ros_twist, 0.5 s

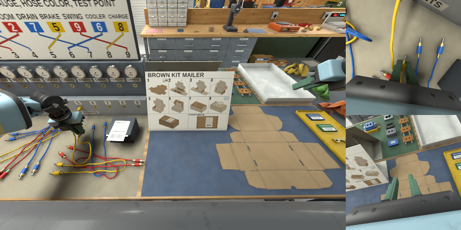R 503 -441 308, 58 0 -82, 0 -100 0, 27. L 502 462 43, 8 2 -100, 18 -98 -1, 14. Base. Head 0 47. Camera 144 0 548, 68 0 -73, 0 -100 0

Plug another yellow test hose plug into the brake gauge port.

right_twist: {linear: {x: 0.000, y: 0.000, z: 0.000}, angular: {x: 0.00, y: 0.00, z: 0.00}}
right_gripper: {position: 0.027}
left_twist: {linear: {x: 0.004, y: 0.003, z: -0.028}, angular: {x: 0.00, y: 0.00, z: 0.00}}
left_gripper: {position: 0.000}
cmd_vel: {linear: {x: 0.000, y: 0.000}, angular: {z: 0.000}}
head: {pan: 0.00, tilt: 0.00}
